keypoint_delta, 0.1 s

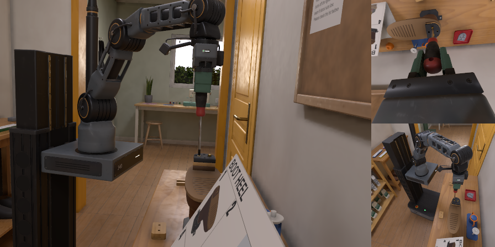R 43 16 770, 0 100 -1, -4 1 100, 31. Base. Camera 390, 1 14 99, 100 -5 0

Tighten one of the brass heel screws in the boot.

R498500499518500515482500486 B500500500
